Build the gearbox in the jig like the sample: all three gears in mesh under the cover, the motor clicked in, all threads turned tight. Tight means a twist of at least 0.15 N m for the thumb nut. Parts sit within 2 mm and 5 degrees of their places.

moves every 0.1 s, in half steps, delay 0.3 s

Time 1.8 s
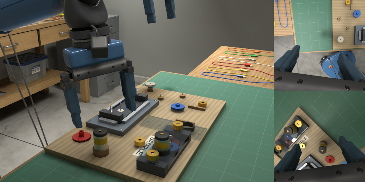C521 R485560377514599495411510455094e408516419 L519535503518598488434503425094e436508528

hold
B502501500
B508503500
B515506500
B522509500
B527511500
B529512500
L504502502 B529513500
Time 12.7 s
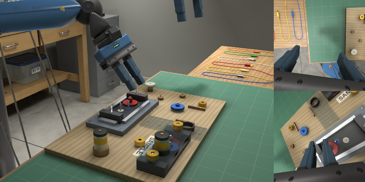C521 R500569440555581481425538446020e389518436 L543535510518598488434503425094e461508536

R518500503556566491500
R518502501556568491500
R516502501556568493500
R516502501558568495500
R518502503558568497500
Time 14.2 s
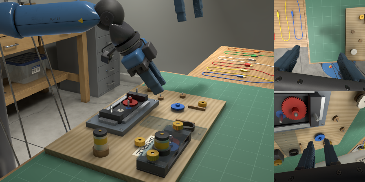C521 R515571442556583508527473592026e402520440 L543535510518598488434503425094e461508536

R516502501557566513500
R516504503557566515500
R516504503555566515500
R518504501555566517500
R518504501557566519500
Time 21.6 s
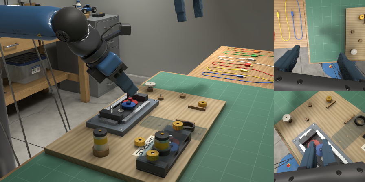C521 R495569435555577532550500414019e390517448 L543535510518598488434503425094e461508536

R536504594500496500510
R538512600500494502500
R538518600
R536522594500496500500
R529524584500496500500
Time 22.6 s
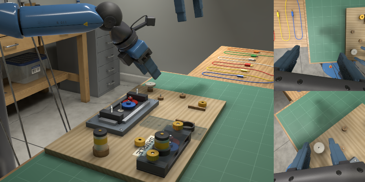C521 R511572476552578534555500417046e402519438 L543535510518598488434503425094e461508536

hold
hold
R498512500
R498522500
R500524500
R500522498
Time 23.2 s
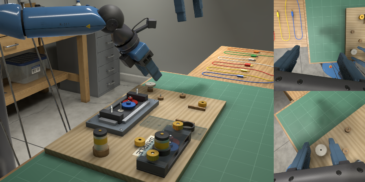C521 R511574477552578535556500417046e403520439 L543535510518598488434503425094e461508536

R500512498
hold
hold
R498500502500500500479
hold
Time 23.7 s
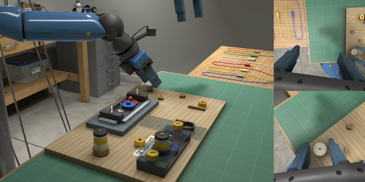C521 R511579477552578535556500417046e404520439 L543535510518598488434503425094e461508536

R500500500
hold
hold
hold
hold
R500498500500500500494
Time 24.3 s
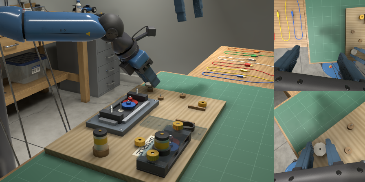C521 R511579477552578535556500417030e404520439 L543535510518598488434503425094e461508536

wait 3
R498484500
R498470500
R500462500
R498458496
R491458481500506500500
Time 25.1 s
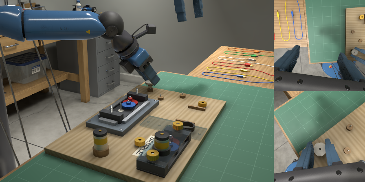C521 R511577477552578535556500417030e404520439 L543535510518598488434503425094e461508536

R484464461500512500500
R472474436498518502500
R463484416498524502500
R458494406498528502500
R458500404498528500500
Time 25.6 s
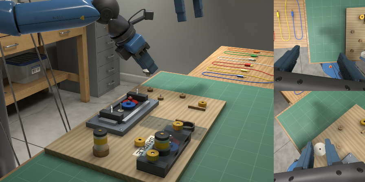C521 R508566471554578531550500414030e399519438 L543535510518598488434503425094e461508536

R458506404500528500500
R460510406500528498500
R465514416498524498500
R470516430498520498500
R479516451500516498500
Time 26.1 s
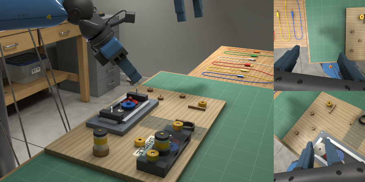C521 R497566445559579517527500404030e384516441 L543535510518598488434503425094e461508536

R486514471500510500500
R493510486
R498508494
R500504498
hold
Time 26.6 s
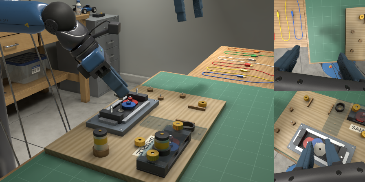C521 R491569431562578508513500401030e378514449 L543535510518598488434503425094e461508536

hold
R500500500
R502504500
R502510500
R500514500
R498518500
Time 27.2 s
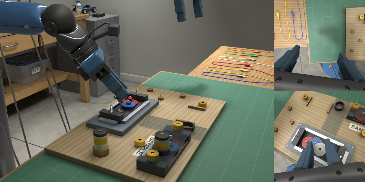C521 R491570431562578508513500401030e379514449 L543535510518598488434503425094e461508536

R500518500
R500518500
R500516500
hold
R498502500
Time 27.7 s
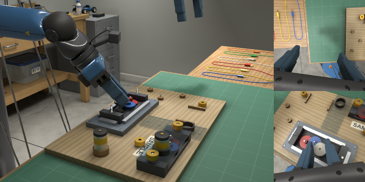C521 R491575431562578508513500401030e379514449 L543535510518598488434503425094e461508536

hold
hold
R500500500500500500510
R500500500500500500507
hold
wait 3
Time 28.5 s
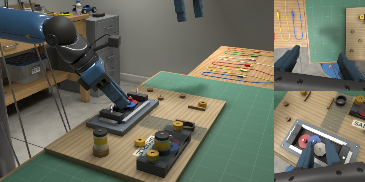C521 R491577431562578508513500401030e380515449 L543535510518598488434503425094e461508536

R500496500
R500482500
R500468500
R498458502
R502454500498498500500
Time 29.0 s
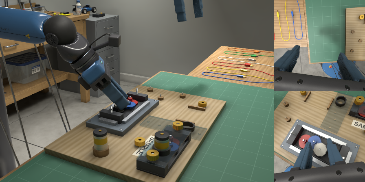C521 R491576431562578508513500401037e380515449 L543535510518598488434503425094e461508536

R521468491486482507500
R541486482471462516506
R558502473461444524500
R568512468458432529510
R572516468460428530500
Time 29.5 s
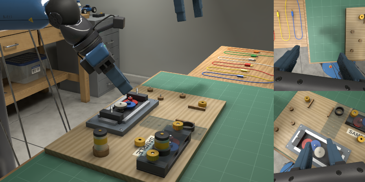C521 R494566429558581507523493403037e381515448 L543535511518598488434503425094e461508536

R570518468464424532500
R568520466470422532500
R566522466476420531500
R564522468482424531500
R558524473486430529503
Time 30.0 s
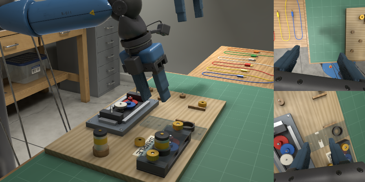C521 R513570421529596504581478446047e414520438 L543535510518598488434503425094e461508536

R543522479491448523500
R525518486497466514500
R512512493498482506500
R504506498
R500502500
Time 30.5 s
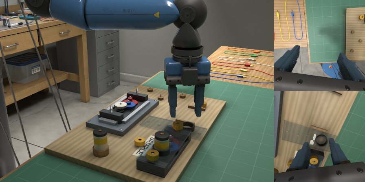C521 R528577413502600500600498505050e447511431 L543536510518598488434503425094e461508536

R498502500500500500500
hold
hold
R500512500
R498524500
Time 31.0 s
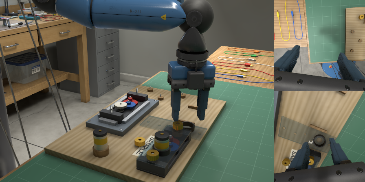C521 R529578413500600500599500511050e452508430 L543535510518598488434503425094e461508536

R498528500
R500524500
R500514500
hold
hold
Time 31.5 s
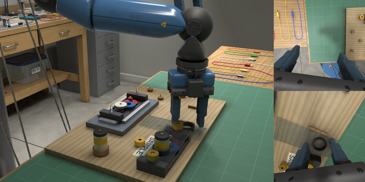C521 R529584413500600500599500511050e452508430 L543535510518598488434503425094e461508536

R500498500500500500476
hold
hold
hold
hold
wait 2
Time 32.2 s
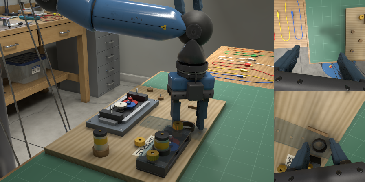C521 R529585413500600500599500511043e453508430 L543535510518598488434503425094e461508536

hold
R500486500500500500490
R500470500
R498460500
R496456502500502500500
R486454505500514500500
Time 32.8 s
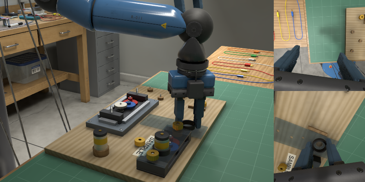C521 R529583412500600500599500511034e453508430 L543535510518598488434503425094e461508536

R474456508500526500500
R461468512500542500500
R451476515500556500500
R445484517502562502500
R443488517502562502500
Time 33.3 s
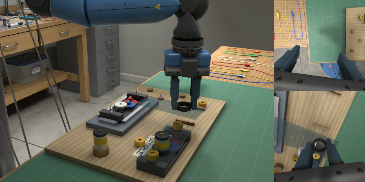C521 R525571414501600500600499496034e448511431 L543535510518598488434503425094e461508536

R445492517500562500500
R445496517500562500500
R445498517500562502500
R445500517500562502500
R443502517500562500500
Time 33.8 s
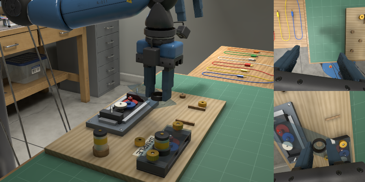C521 R510567418501600500581500441034e433516435 L543535510518598488434503425094e461508536

R445504515500562500500
R451506515500556500500
R457508513500548500500
R469510510500536500500
R480508505500522502500
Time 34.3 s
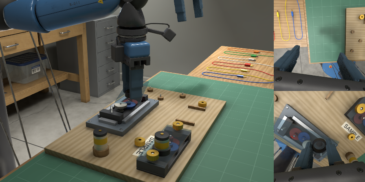C521 R495568423500600500534500406034e418519438 L543535510518598488434503425094e461508536

R490508503500512502500
R496506502
hold
R500500500
hold
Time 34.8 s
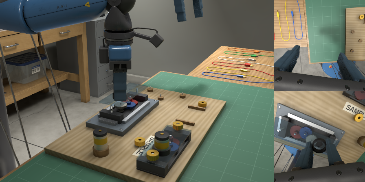C521 R488570425499600500510500401034e411520440 L543535510518598488434503425094e461508536

hold
R500500500
R500502498
R500508498
R500512500
R500514502
R500514500
R500514500
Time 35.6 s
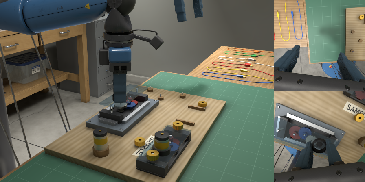C521 R488571425499600500510500401034e410520440 L543535510518598488434503425094e461508536

R498512500
hold
R500502500
hold
hold
